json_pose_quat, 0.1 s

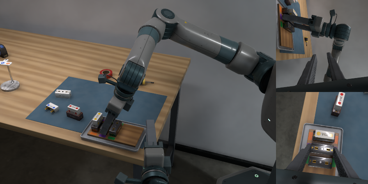R 713 -264 34, 29 -25 -92, -65 -76 0, 65. L 638 -48 170, -34 -94 0, 0 0 100, 31. Camera 909 549 761, -30 -76 -57, -93 36 0
{"right": {"position": [0.713, -0.264, 0.034], "rotation": [0.066, 0.920, -0.340, 0.184], "gripper": 0.065}, "left": {"position": [0.638, -0.048, 0.170], "rotation": [0.698, 0.695, -0.124, -0.122], "gripper": 0.031}}

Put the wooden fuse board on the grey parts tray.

{"right": {"position": [0.713, -0.264, 0.032], "rotation": [0.067, 0.919, -0.340, 0.188], "gripper": 0.087}}
